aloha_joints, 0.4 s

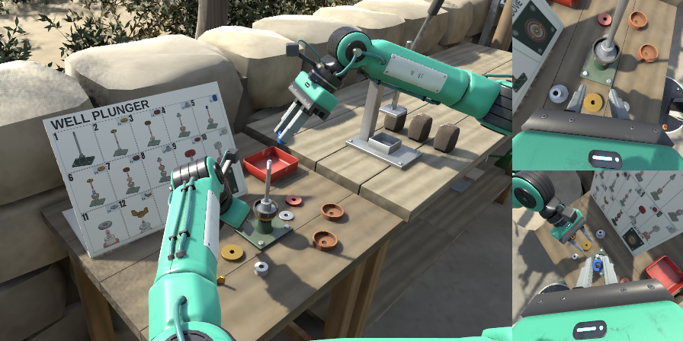R joints 92 -1 -70 62 -91 74 -12, 692 190 258, 16 54 -83, 96 -28 0, 20. L joints 78 58 -80 88 108 -63 133, 670 304 77, 19 -54 -82, -94 -34 0, 44. Torso joints 583. Camera 87 671 654, 69 -48 -54, -54 -84 5
[1.361, 1.011, -1.404, 1.540, 1.882, -1.106, 2.329, 0.40, 1.597, -0.009, -1.227, 1.087, -1.596, 1.294, -0.206, 0.18, 0.583]

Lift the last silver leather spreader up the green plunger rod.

[1.449, 0.919, -1.422, 1.540, 1.863, -1.130, 2.452, 0.40, 1.493, 0.140, -1.257, 1.275, -1.629, 1.244, -0.190, 0.09, 0.581]
